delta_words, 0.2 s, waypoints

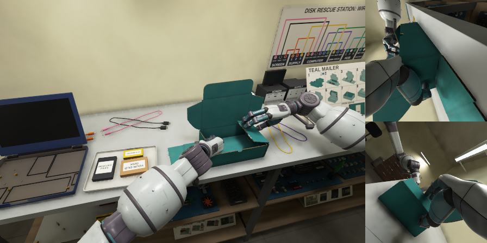R 301 495 638, -70 70 11, -68 -62 -39, 70, tips 21 12 153, 30 103 155, 6 102 155. L 87 548 605, -27 42 87, -96 0 -30, 0, tips 25 -43 134, 28 -61 135, 8 -57 78. Base. Camera 586, -1 58 81, 100 2 0

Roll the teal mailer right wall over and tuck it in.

R left 2 down 3 away 3 tipright 1 close 4t500501500i499500500m500492500 L left 3 down 9 away 7 tipaway 4t502479489i504514490m500500502 B500500500
